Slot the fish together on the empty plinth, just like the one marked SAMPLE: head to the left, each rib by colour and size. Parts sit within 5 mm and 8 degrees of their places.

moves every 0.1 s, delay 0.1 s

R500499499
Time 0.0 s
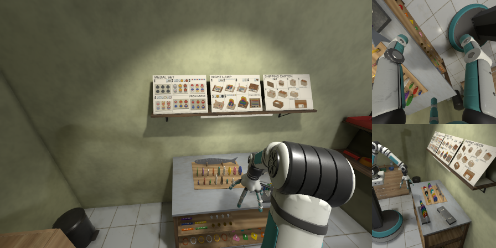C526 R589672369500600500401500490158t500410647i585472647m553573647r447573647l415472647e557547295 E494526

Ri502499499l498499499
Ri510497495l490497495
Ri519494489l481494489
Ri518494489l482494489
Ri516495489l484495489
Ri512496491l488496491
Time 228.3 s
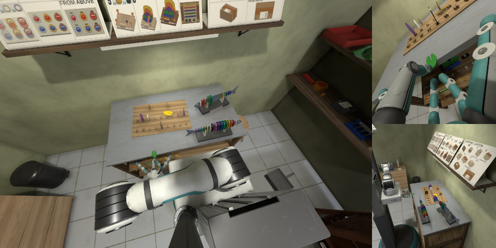C559 R446722306478534591509594467022t500481647i613463629m511515647r489516647l389464631e456599247 E486559

hold
hold
hold
R500500501
hold
hold
R501500501
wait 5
R499501506
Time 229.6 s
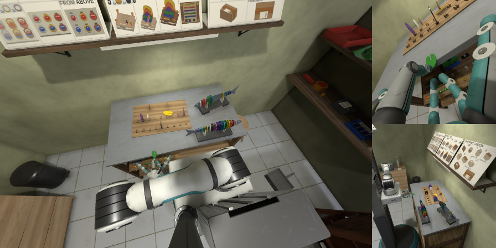C559 R446723306478535591509594467022t500481647i613463629m511515647r489516647l389464631e456599248 E486559

R498502512500500501500
R498502513
R498501512
R498500510
R499500509
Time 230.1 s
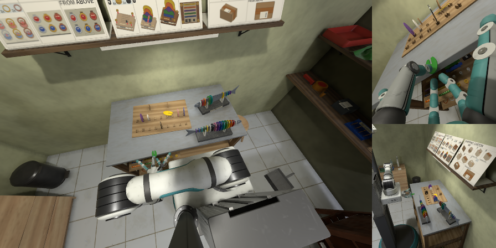C559 R444724312478534591508594466022t500481647i613463629m511515647r489516647l389464631e454600254 E486559

R499500506
R500499504
R500499503
hold
hold
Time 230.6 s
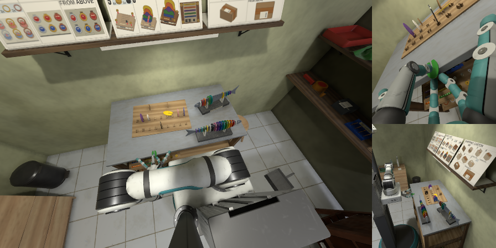C559 R444724314477534591508594467022t500481647i613463629m511515647r489516647l389464631e454600256 E486559

hold
Rt500504500m498497500r502497500l498499498
Rt500505500m497496500r503496500
Rt500505500m497496500r503495500
Rt500505500m496496500r503495500
Rt500505500m496496500r503495500
Rt500506500m496495500r504495500l499500499
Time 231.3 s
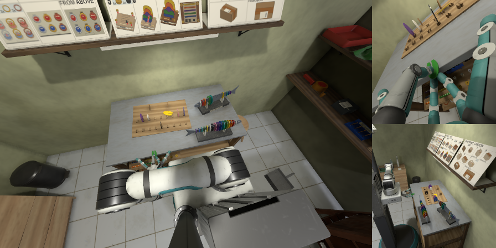C559 R444724314477534591508594467010t500487647i613463629m508511647r492511647l388463630e454600256 E486559

Rt500506499m496495499r504495499
Rt500506499m495494501r505494501
Rt500503498i499500501m497496498r504496498l499500499
Rt500506495i495502505m495494494r505494494l501500501
Rt500507495i494502505r506494493l505502504
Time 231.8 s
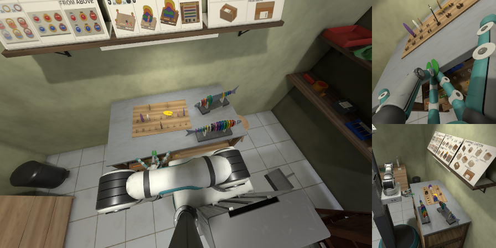C559 R444724314477534591508594467002t500491647i612463629m506507650r494507650l389464631e454600256 E486559

R501499501t500509496i494502505m494493494r506493494l507502506
Rt500507497i494502505l507502505
Ri494502505m494493496l506502505
Ri494502505r506493495l506502504
Ri494502504l506502504
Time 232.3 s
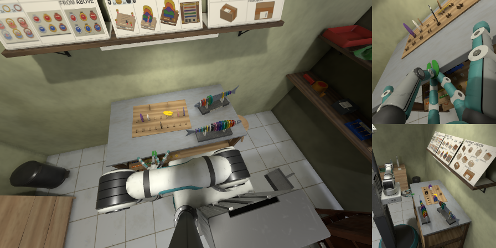C559 R444724314477534591508594467002t500493647i603466637m506508648r494508648l398467638e454600256 E486559

Ri497501502l502501501
hold
Ri497501502
hold
hold
hold
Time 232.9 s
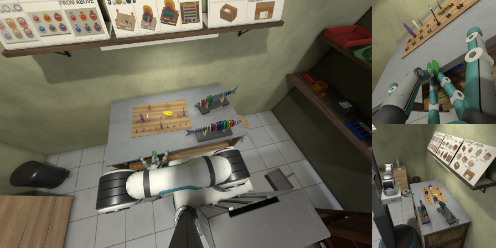C559 R444724314477534591508594467002t500493647i597469642m506507648r494508648l405469643e454600256 E486559

hold
R500497500
R500495500
R501493501
R501491502497500499500
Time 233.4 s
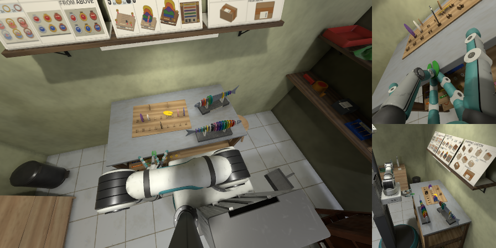C559 R444722314477534591508594467001t500493647i596469642m506507648r494507648l405469643e454599256 E486559

R500489503494500498500
R500486505491500498500
R499484508488500497500
R498483510486501497500
R498482512485501497500
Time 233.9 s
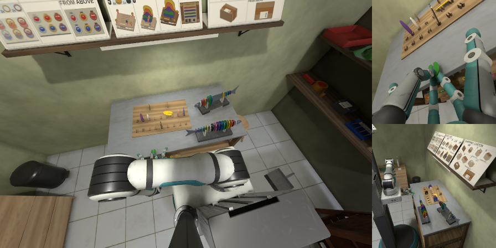C559 R443715317480552583512585449001t500493647i596469642m506507648r494507648l405469643e458580266 E486559

R498481514484500496500
R497481517483500495500
R497481518482500496500
R497481517482500496500
R498481516482500495500
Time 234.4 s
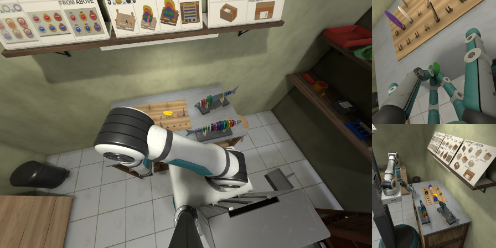C559 R441706325485577562519563425001t500493647i596469642m506507648r494507648l405469643e473558284 E486559

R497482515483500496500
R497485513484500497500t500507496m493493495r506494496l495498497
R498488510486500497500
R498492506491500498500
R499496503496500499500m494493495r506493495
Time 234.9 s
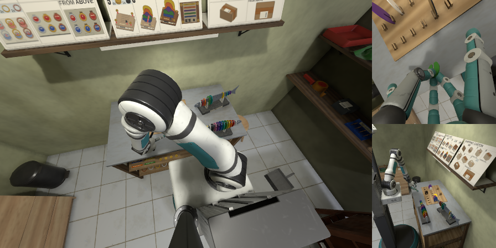C559 R439699331490592539522540411001t500493647i596469642m506507648r493507648l402468641e485548293 E486559

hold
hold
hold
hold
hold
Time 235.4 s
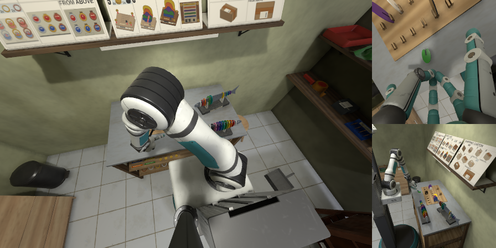C559 R439699331491592538522539410000t500494646i596469642m506506647r493505647l401468641e485548293 E486559

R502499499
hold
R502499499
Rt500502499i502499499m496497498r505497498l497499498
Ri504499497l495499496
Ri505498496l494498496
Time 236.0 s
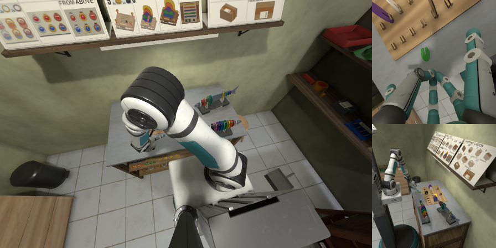C559 R440699331491592538522539410000t500494646i599468641m506506648r493506648l400467640e485548293 E486559

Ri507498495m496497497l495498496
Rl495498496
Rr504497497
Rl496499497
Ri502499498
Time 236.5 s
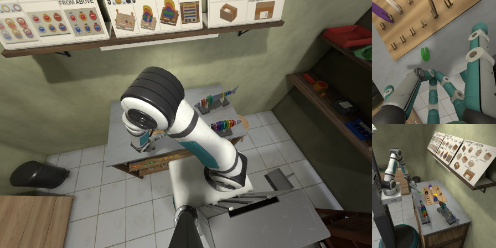C559 R440699331491592538522539410000t500494646i605466636m506506647r493505648l397466638e485548293 E486559

hold
hold
R499501503498502500500t500499499i504499497m499500498r502500498l498499499
R497503508495505500500t500488501i503499498m506510500r495510500l496499497
R495505511493507500500t500481501i509497492m512518500r489518500
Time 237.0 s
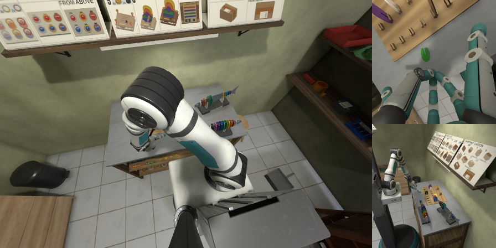C559 R439700333492593535519536408003t500491646i605466636m507507646r493507647l393465635e485549295 E486559

R494507512492507500500t500475501l494498494
R494508512492507500500m510515500r490515500
R494508512492508500500m505508500
R495508511492508500500
R495509511492507500500m501502500
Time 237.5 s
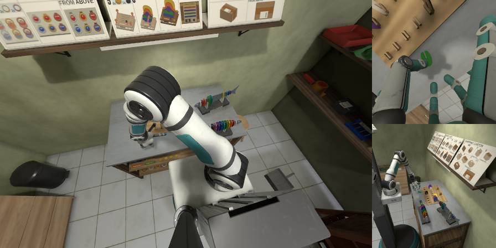C559 R435705339497598521505521402049t500466647i612463629m520526647r481526647l388463629e482554303 E486559

R495510511492507500500
R495510511492507500500
R495510512492507500500
R495511512493508500500
R496512509493507500500
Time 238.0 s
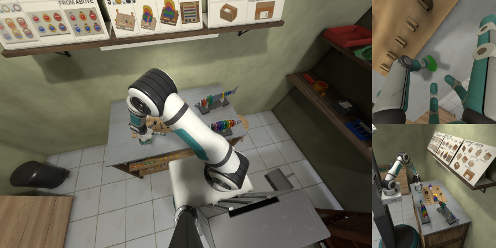C559 R432711345499600506491506401051t500466647i613463629m520527647r480527647l387463629e479563312 E486559

R497512506494506500500
R499512503496504500500
R501512501
R501508500
R501503500
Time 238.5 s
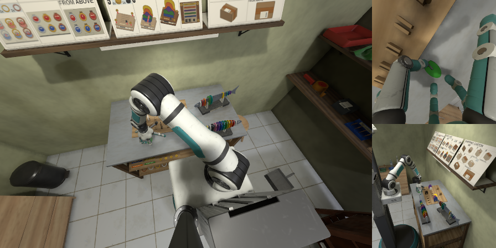C559 R431718347500600499485499401051t500466647i613463629m520527647r480527647l387463629e477569316 E486559

hold
hold
R501498499
hold
R501499499
hold
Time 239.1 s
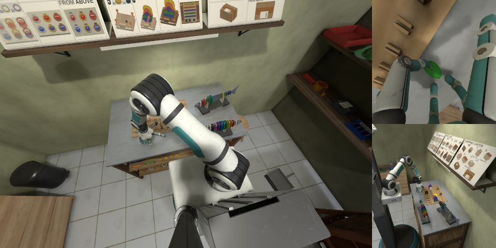C559 R431718347500600500485500401051t500466647i613463629m520527647r480527647l387463629e477569316 E486559

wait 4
R500502500
R499505500
R500505500
R500503499
R501502499
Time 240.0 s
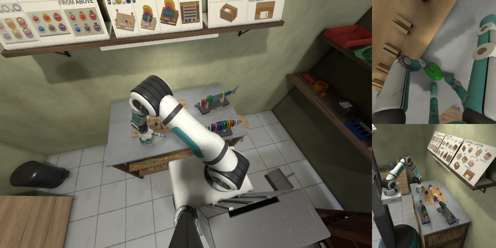C559 R430721347500600500485500401051t500466647i613463629m520527647r480527647l387463629e476571317 E486559

R501501499
R501500500
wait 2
Rt500504500m498497500r502497500
Rt500502499m499499499r501498499
Rt500505498i498501502m497496498r503496498l502501502
Rt500508497i494502505m495494497r505494497l505501504
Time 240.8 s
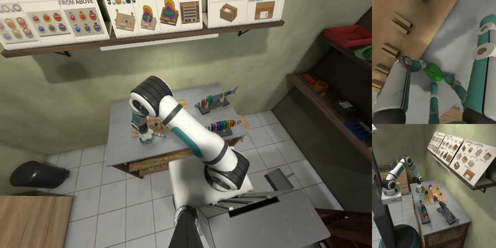C559 R430721347500600500485500401046t500469646i613463629m519525646r481525646l387463629e475572317 E486559

Rt500508497m495494498r505494498l506502505
Ri494502505l506502505
R502499497500498500500t500494502i505498496m503504502r497504502l496499497
R503499494500495500500t500498502i505498496m501502501r499502501l496499497
R504499490501493500500t500502500i500500499m499499500r501499500l500500501
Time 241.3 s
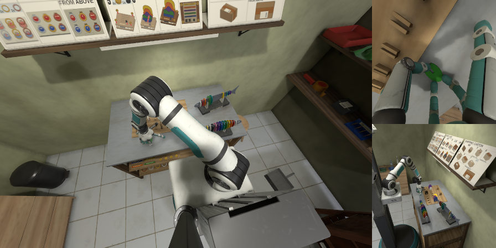C559 R430721346500600499487500401038t500473645i610464632m516522645r484522645l391464632e475571316 E486559

R506499487500492500500t500507498i495502504m496495498r503495498l506502505
R507499484500492500500i494502505r503495498
R508499482500493500500i494502505l506502505
R508499481500493500500t500503499i494502505r502497499l506502505
R509499480500492500500i494502504m499498499r502498499l506502504
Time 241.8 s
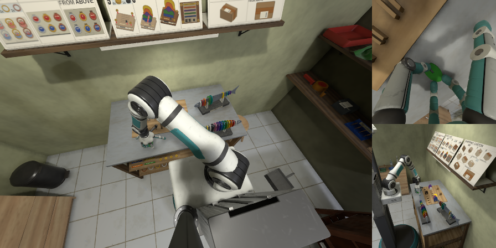C559 R434721338500600500502500400035t500475645i604466636m515521645r484521645l396466636e475568313 E486559

R509499479500492500500t500502500i494502504m499499500l505502504
R509499479500493500500i495502503r501499500l502501501
R508499479500493500500t500501500i495502503m499500500l502500501
R508499480500492500500t500499500i497501501m500501500r500501500l497499498
R508499482500493500500i501500499r500501500l493498495
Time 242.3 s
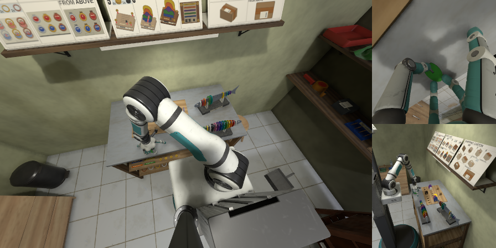C559 R438721327500600500516500401035t500475645i596469642m515521645r484521645l404469642e475565307 E486559

R507499484499494500500t500498501i505498497m501501501l490497493
R506499486499496501500t500497501i516495488m501502501r499502501l486496488
R505500489i515495489l489496490
R503500493500500500500t500498501
Rt500498501i505498495l495498495
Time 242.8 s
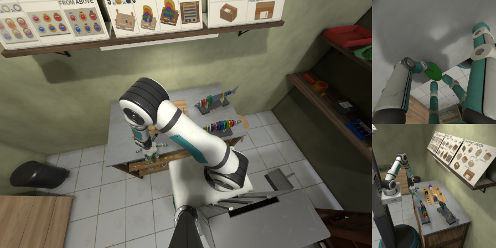C559 R440721320500600500524500403039t500472646i610464632m516523646r484523646l392465633e474563304 E486559

R502500499l498499498
Rl498499498
Ri501500499
Ri500500501l496499496
hold
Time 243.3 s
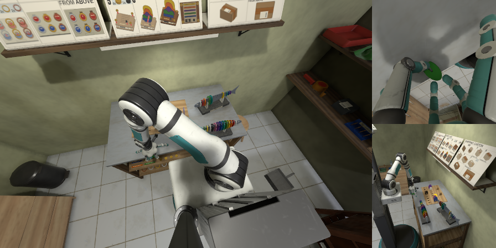C559 R441721319500600500524500403040t500472647i613463629m516523646r484523646l391464633e474563304 E486559

Ri500500501
Rl498499498
hold
Ri501500499
Rl496499496
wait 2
R501500499l498499498
hold
R501500499
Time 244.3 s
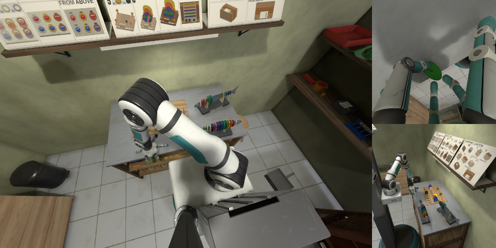C559 R441721319500600500524500403040t500471647i611464631m516523646r484523646l392464633e474563304 E486559

R501500499l496499496
R501498499
R501497499
R501495500500500500500
R501492500t500501500
R501490499
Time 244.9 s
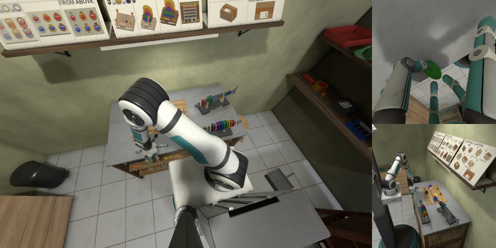C559 R441719319500600500524500403041t500470647i611464631m516523646r484523646l391465633e475561303 E486559

R501489499
R501492499
hold
hold
hold
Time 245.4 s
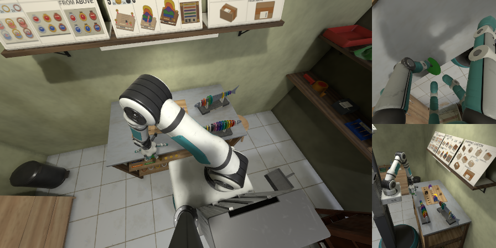C559 R441716319500600500524500403040t500471647i611464631m516523646r484523646l391465633e477559302 E486559

R503498497504500501500t500504500m499498501r501498501
R503497494508500502500t500506500m497495501r503495501
R503496492509500502500m498496500r502496500
R503496492508500502500t500506500m497495500r503495500
R503497492508500502500t500502499m498498499r502498499
